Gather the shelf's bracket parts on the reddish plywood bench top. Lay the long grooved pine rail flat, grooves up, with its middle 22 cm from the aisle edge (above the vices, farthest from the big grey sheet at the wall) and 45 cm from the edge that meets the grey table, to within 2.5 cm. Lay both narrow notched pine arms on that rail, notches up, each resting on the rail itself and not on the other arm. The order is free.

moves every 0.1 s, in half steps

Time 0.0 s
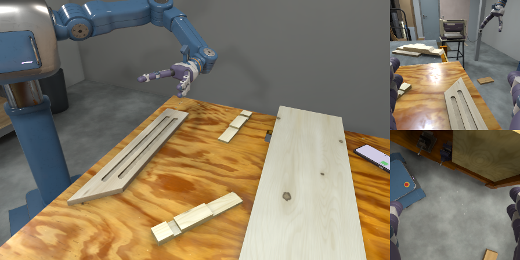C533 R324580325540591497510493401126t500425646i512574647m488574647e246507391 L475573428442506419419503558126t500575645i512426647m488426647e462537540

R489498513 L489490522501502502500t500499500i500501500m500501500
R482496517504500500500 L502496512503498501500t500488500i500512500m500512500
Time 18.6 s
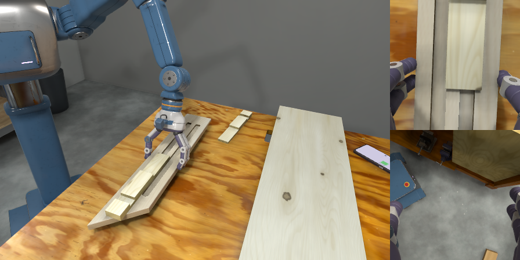C533 R323580326540592499510494401126t500425646i512574647m488574647e246507391 L480621402488593464407503537094t500558646i512447647m488448647e452505471

hold
L499496507
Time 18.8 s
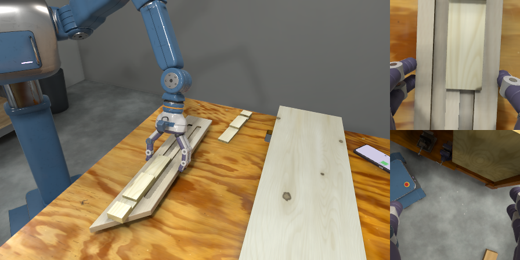C533 R323580325540592499510494401126t500425646i512574647m488574647e246507391 L481622402489593464407503537094t500558646i512447647m488448647e452506471

hold
hold
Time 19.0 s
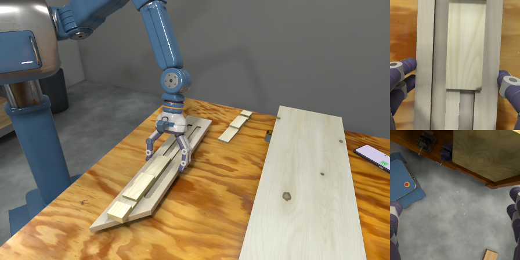C533 R323579326540592499510494401126t500425646i512574647m488574647e246507391 L481622402489593464407503537094t500558646i512447647m488448647e452506470

L500506504499500498500
L499516503
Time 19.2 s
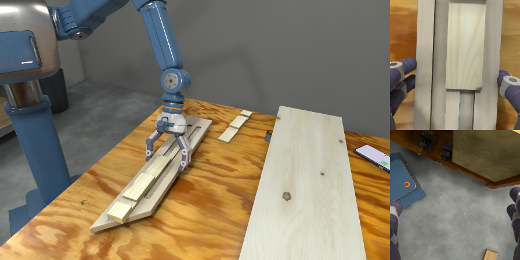C533 R323580326540592499510494401126t500425646i512574647m488574647e246507391 L481623402489593464407504537094t500558646i512447647m488448647e452507470

L499516503
L498512505
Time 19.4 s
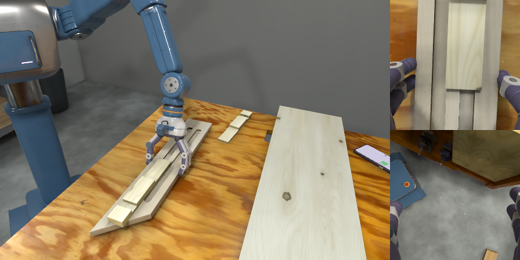C533 R323580326540592499510494401126t500425646i512574647m488574647e246507391 L481625401489593464407504537094t500558646i512447647m488448647e452508469

L498508505500500500500
L498504505
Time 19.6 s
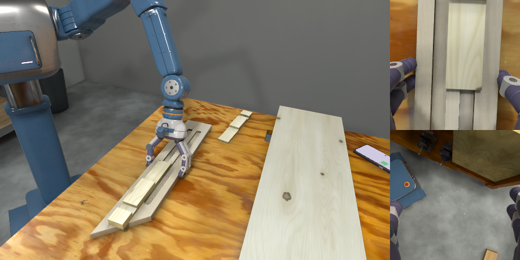C533 R323580326540592499510494401126t500425646i512574647m488574647e246507391 L481627401489593464407504537094t500558646i512447647m488448647e452509468

hold
hold
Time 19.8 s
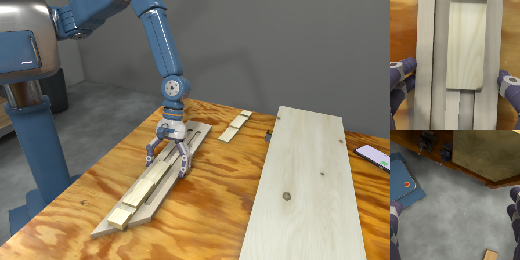C533 R323579326540592499510494401126t500425646i512574647m488574647e246507391 L481627401489592464407503537094t500558646i512447647m488448647e452510468

hold
L499500507t500478501i500518500m500518500
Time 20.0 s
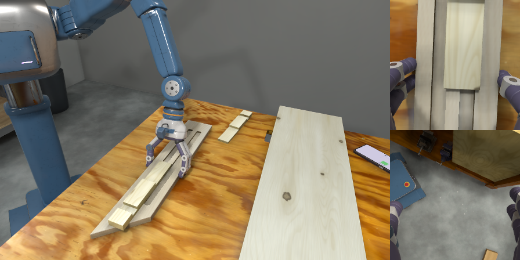C533 R323580326540592499510494401126t500425646i512574647m488574647e246507391 L481627401489592464407503537094t500558646i512447647m488448647e452510468

Lt500492501i500506500m500506500
L498498505t500501500i500499500m500499500
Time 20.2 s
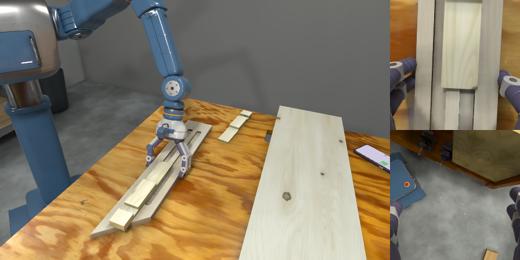C533 R323580326540592499510494401126t500425646i512574647m488574647e246507391 L481627401488592464407503537095t500559646i512447647m488447647e453510468

L498496505t500503500i500497500m500497500
L498486505t500505500i500495500m500495500
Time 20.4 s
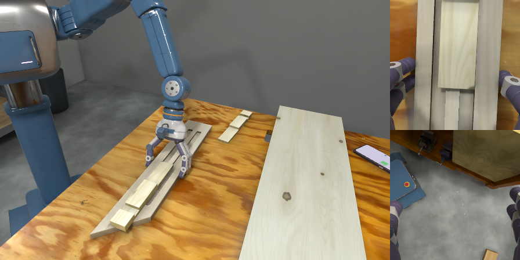C533 R323580326540592499510494401126t500425646i512574647m488574647e246507391 L481627401488593464407503537099t500560646i512445647m488445647e453510468

L501472506t500509499i500489500m500489500
L509460516502500499500t500506500i500491500
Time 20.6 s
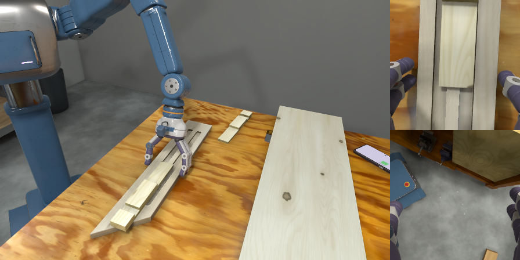C533 R323580326540592499510494401126t500425646i512574647m488574647e246507391 L481625401489592464407503537106t500564646i512441647m488441647e452508469

L518454529505500497500t500502500m500494500
L539458550511500494500
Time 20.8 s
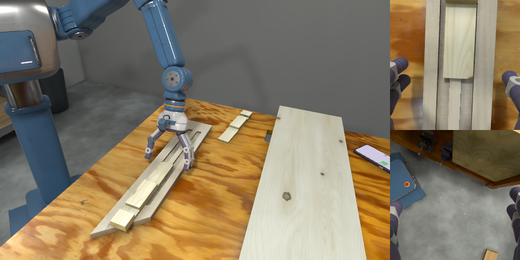C533 R323580326540592499510494401126t500425646i512574647m488574647e246507391 L483620404489593465407503538115t500568646i512436647m488435647e452505473

L556462570519502492500
L565470581523502492500
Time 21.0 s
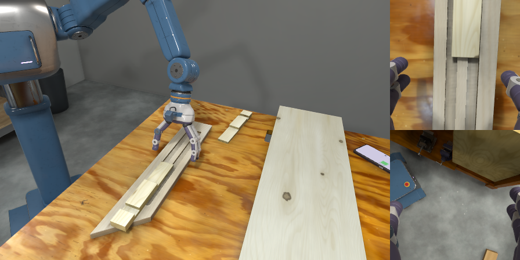C533 R323580326540592499510494401126t500425646i512574647m488574647e246507391 L489616410491595471408504539114t500566646i512435647m488435647e454504478

R489498513 L566478583522502490500
L569482585524502489500
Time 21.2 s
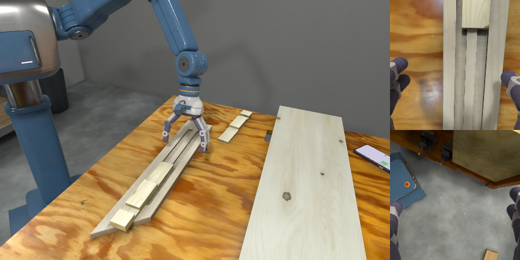C533 R323579326540592499510494401126t500425646i512574647m488574647e246507391 L494614416493597476408503540114t500566646i512435647m488435647e456504483

L569484588524502489500
L565488585524502489500
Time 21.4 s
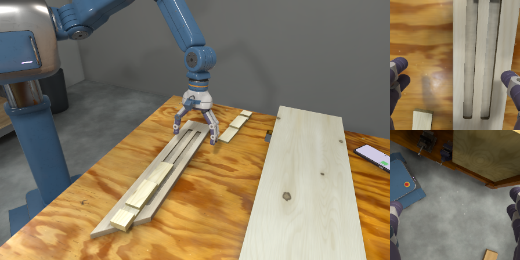C533 R323580326540592499510494401126t500425646i512574647m488574647e246507391 L504613427497599485409504542114t500566646i512435647m488435647e458505488

L566490587524502489500
L565492585522502490500
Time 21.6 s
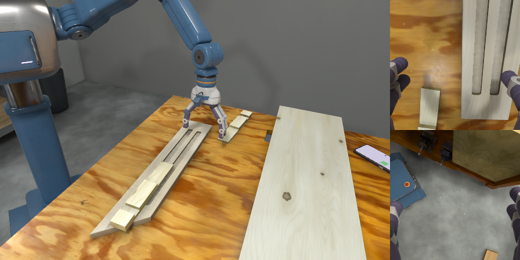C533 R323580326540592499510494401126t500425646i512574647m488574647e246507391 L511612435501600493410504543114t500566646i512435647m488435647e460507491

L566494587524504489500
L563494586524504489500
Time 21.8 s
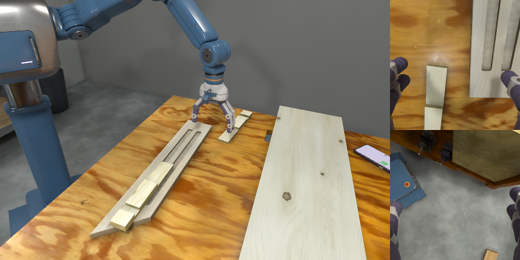C533 R323580326540592499510494401126t500425646i512574647m488574647e246507391 L519611444504600501411503545114t500566646i512435647m488435647e461509493

L563494586524502489500
L562496585523502488500
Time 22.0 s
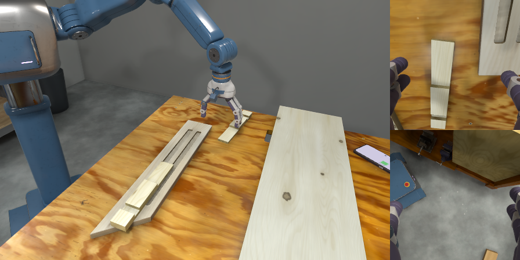C533 R323580326540592499510494401126t500425646i512574647m488574647e246507391 L526611452508599508411503546114t500566646i512435647m488435647e463512494

L560498585523502488500
L559500582523504488500
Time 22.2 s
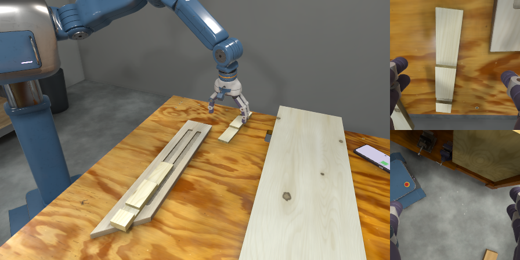C533 R323580326540592499510494401126t500425646i512574647m488574647e246507391 L532611458511598514412503547114t500566646i512435647m488435647e464515495

L550502575524504489500
L537502559519502489500
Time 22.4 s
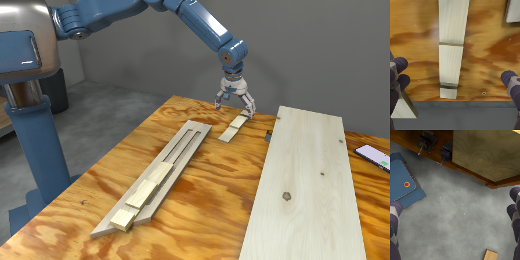C533 R323579326540592499510494401126t500425646i512574647m488574647e246507391 L540612468516596524413503549114t500566646i512435647m488435647e465518495

L524504544516502491500
L508500527
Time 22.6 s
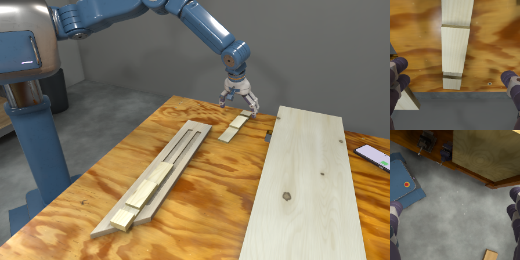C533 R323579326540592499510494401126t500425646i512574647m488574647e246507391 L543613471519594527413503550114t500566646i512435647m488435647e466520494

L497496515
hold
hold
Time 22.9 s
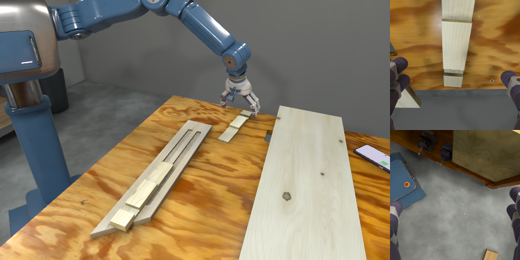C533 R323580326540592499510494401126t500425646i512574647m488574647e246507391 L545613473520593529414503550114t500566646i512435647m488435647e466521493

hold
hold
L491496509
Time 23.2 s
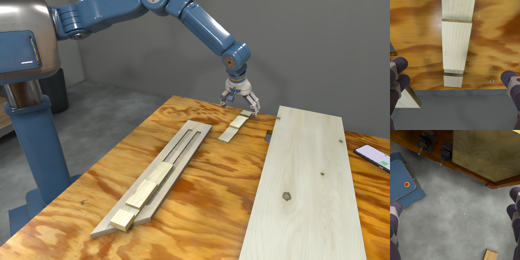C533 R323580326540592499510494401126t500425646i512574647m488574647e246507391 L545613473520593529414503550114t500566646i512435647m488435647e466521493

L491498505
hold
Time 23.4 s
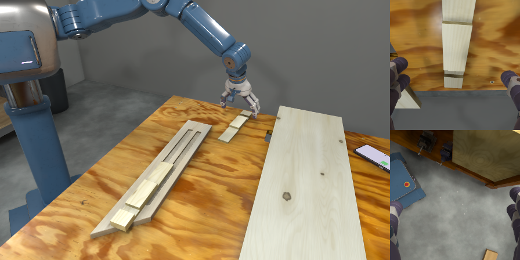C533 R323579326540592499510494401126t500425646i512574647m488574647e246507391 L544614472520593529414503550114t500566646i512435647m488435647e466521493

hold
hold
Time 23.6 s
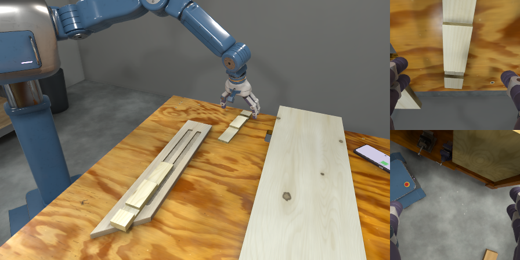C533 R323580326540592499510494401126t500425646i512574647m488574647e246507391 L544614472520593529414503550114t500566646i512435647m488435647e466521492

L493508513t500495500i500503500m500504500
L493524513t500487500i500510500m500511500
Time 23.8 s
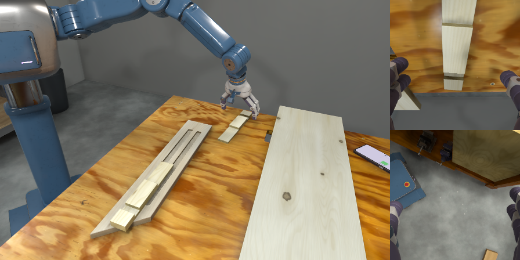C533 R323579326540592499510494401126t500425646i512574647m488574647e246507391 L544616472520593529414503550110t500564646i512437647m488437647e466522492

L492534511502500499500i500510500m500511500
L494540510i500510500m500511500
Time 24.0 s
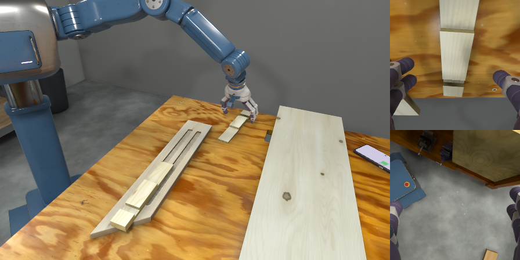C533 R323579326540592499510494401126t500425646i512574647m488574647e246507391 L545620472520593530414502551094t500555646i512444647m488445647e467524491

L492534511t500495500i500510500m500511500
L492524511i500510500m500511500
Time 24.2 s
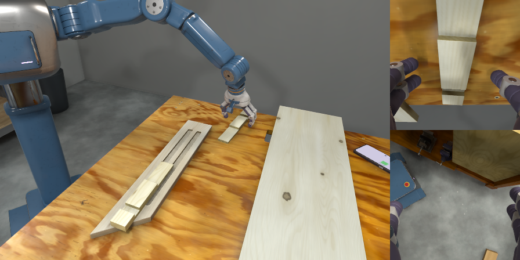C533 R323580326540592499510494401126t500425646i512574647m488574647e246507391 L545624472520593530414502551086t500553646i512450647m488451647e467527489

L492514511t500495500i500511500m500510500
L491506509t500493500i500504500m500504500
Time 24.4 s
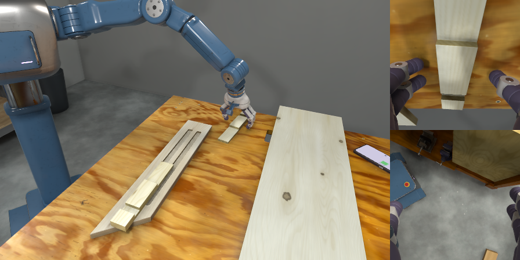C533 R323579326540592499510494401126t500425646i512574647m488574647e246507391 L545626472520593530414502551077t500550646i512456647m488457647e467529488

L490500510t500492500i500504500m500503500
L492496511t500501500
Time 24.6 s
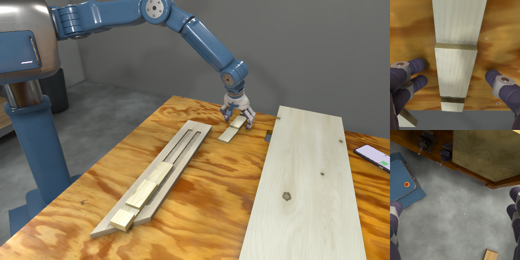C533 R323580326540592499510494401126t500425646i512574647m488574647e246507391 L545627472520593530414502551072t500546646i512457647m488458647e467529488

Lt500494500i500509499m500510499
Lt500498500i500502500m500501500
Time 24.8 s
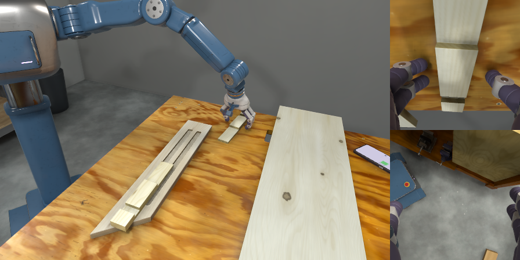C533 R323580326540592499510494401126t500425646i512574647m488574647e246507391 L545627472520593530414502551067t500545646i512461647m488462647e467529488

Lt500496500
Lt500498500i500498500
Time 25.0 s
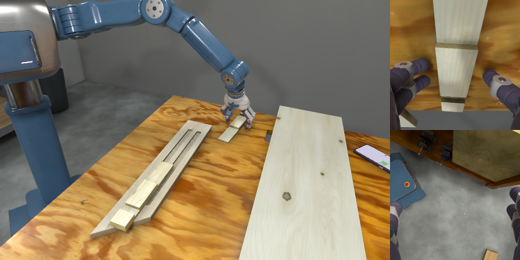C533 R323580326540592499510494401126t500425646i512574647m488574647e246507391 L545627472520593530414502551066t500543646i512460647m488460647e467529488

L491494512t500489500i500512500m500512500
L491496512t500489500i500512500m500512500
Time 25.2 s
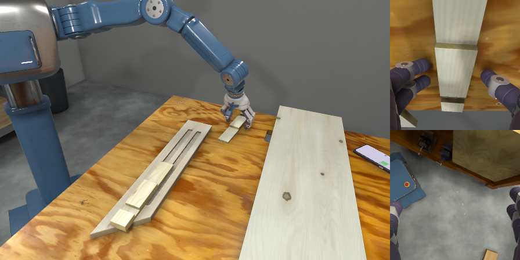C533 R323580326540592499510494401126t500425646i512574647m488574647e246507391 L545627472520593530414502551063t500541646i512462647m488461647e467529488

L492496511t500488500i500512500m500512500
L492496511t500487499i500513499m500513499
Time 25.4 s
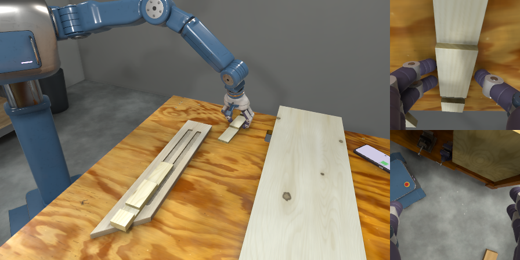C533 R323579326540592499510494401126t500425646i512574647m488574647e246507391 L545627472520593529414503551044t500532646i512470647m488472647e467529488

Lt500487499i500513499m500512499
Lt500492500i500506500m500502500
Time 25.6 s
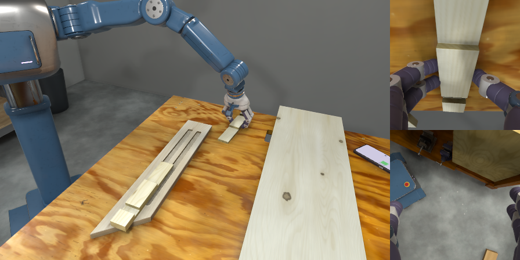C533 R323580326540592499510494401126t500425646i512574647m488574647e246507391 L545627472520593529414503551037t500528646i512474647m488475647e467529488

Lt500496499i500502499m500503499
Lt500491497i500505498m500507498
L492492514t500486495i500510497m500512496
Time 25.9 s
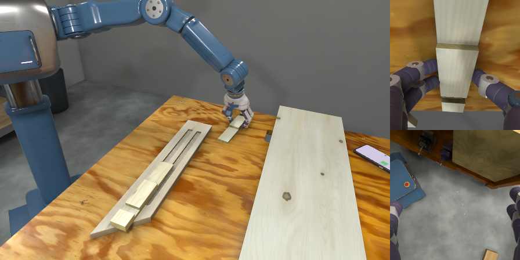C533 R323580326540592499510494401126t500425646i512574647m488574647e246507391 L545627472520593529414503551037t500528646i512474647m488474647e467529488

L492480511i500511497m500512496
L491464509t500486495i500512497m500513496
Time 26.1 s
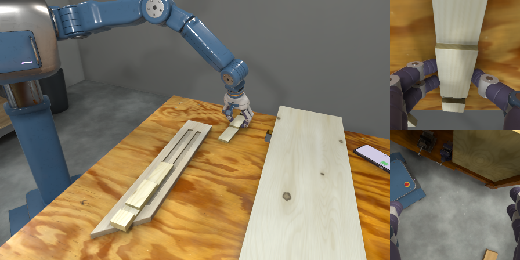C533 R323580326540592499510494401126t500425646i512574647m488574647e246507391 L545626472520593529414503551036t500527646i512474647m488474647e467528488

L488450511t500486496
L473444501
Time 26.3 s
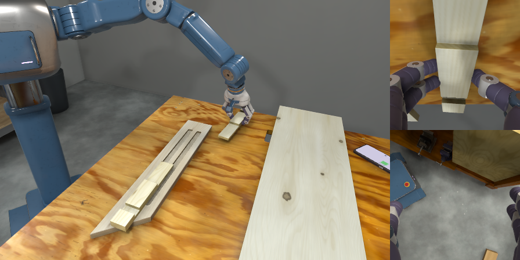C533 R323580326540592499510494401126t500425646i512574647m488574647e246507391 L545623472520593529414503551036t500527646i512474647m488474647e467525490

L449446482502494499500
L426454465502492499500
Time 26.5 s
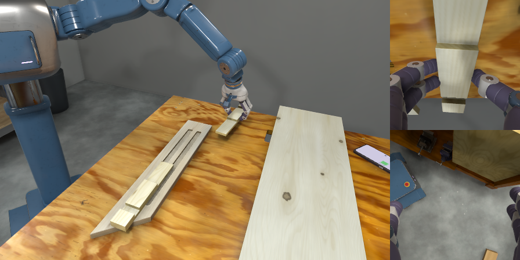C533 R323579326540592499510494401126t500425646i512574647m488574647e246507391 L540616469520593530413503550036t500527646i512474647m488475647e465519492

L414468456502490499500
L410480451500490500500
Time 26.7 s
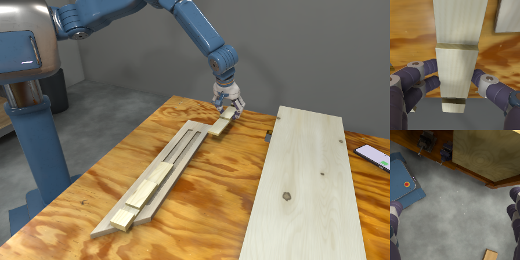C533 R323579326540592499510494401126t500425646i512574647m488574647e246507391 L531613463520593531412504547036t500527646i512474647m488475647e463513491

L407490451501492502500
L410496451501492502500
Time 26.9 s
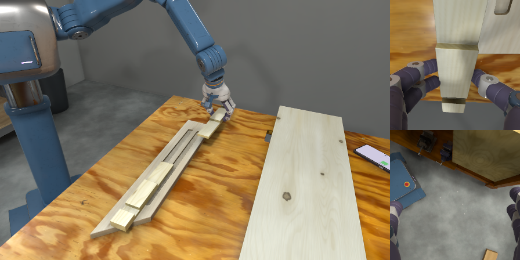C533 R323580326540592499510494401126t500425646i512574647m488574647e246507391 L524612458520593531411504545036t500527646i512474647m488475647e460509488

L410502449500490500500
L410508449498490501500
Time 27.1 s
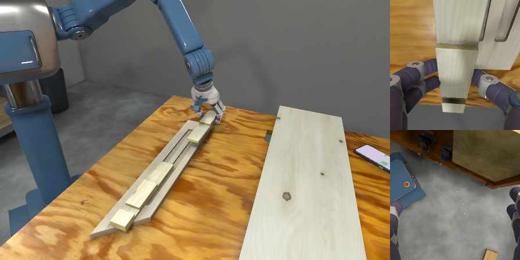C533 R323579326540592499510494401126t500425646i512574647m488574647e246507391 L512612450519593532409504542036t500527646i512474647m488475647e457505483

L420512455498492501500
L438516466499494503500
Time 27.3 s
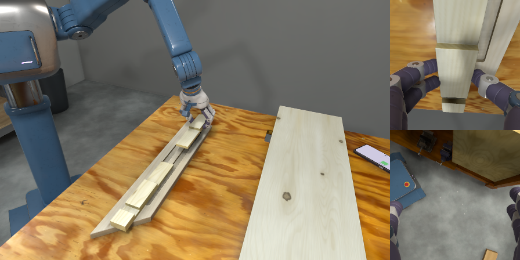C533 R323580326540592499510494401126t500425646i512574647m488574647e246507391 L503613444518593532408504540036t500527646i512474647m488475647e453503477

L458520477499494503500
L474518489
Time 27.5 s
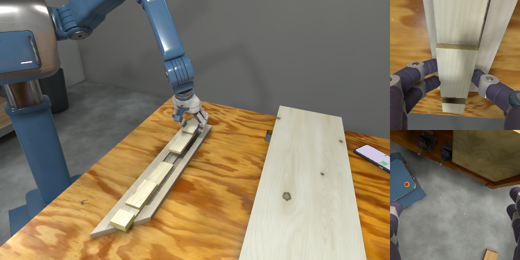C533 R323580326540592499510494401126t500425646i512574647m488574647e246507391 L498616441517593533407503538036t500527646i512475647m488475647e451503472

hold
hold
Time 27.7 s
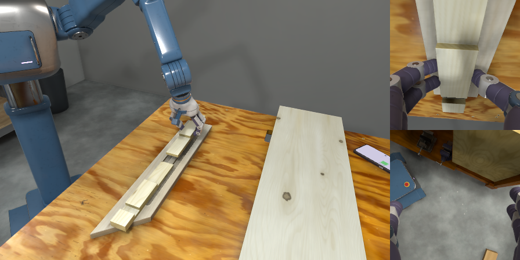C533 R323580326540592499510494401126t500425646i512574647m488574647e246507391 L497617440516593533407503537036t500527646i512474647m488475647e450503471

hold
hold
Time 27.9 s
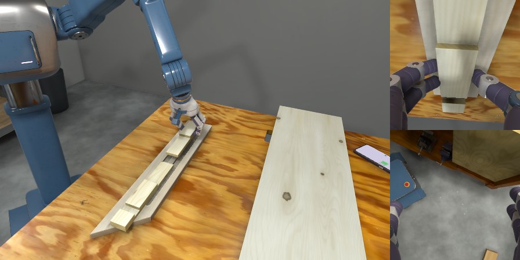C533 R323579326540592499510494401126t500425646i512574647m488574647e246507391 L497617440516593532407503537036t500527646i512474647m488475647e450503471

hold
hold
L499496507
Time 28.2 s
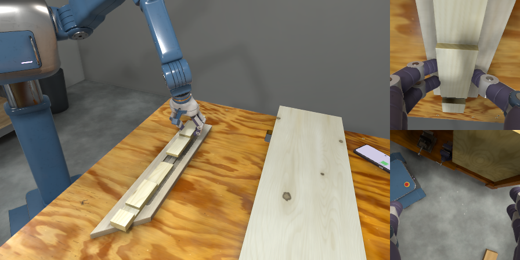C533 R323580326540592499510494401126t500425646i512574647m488574647e246507391 L497617440516593532407503537036t500527646i512474647m488475647e451503471

L500496509
hold
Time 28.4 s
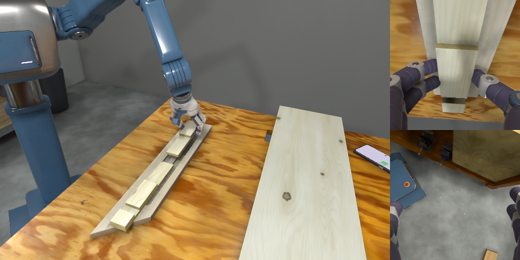C533 R323580326540592499510494401126t500425646i512574647m488574647e246507391 L497617440516593532407503537036t500527646i512474647m488475647e451503471

hold
hold
L497508506
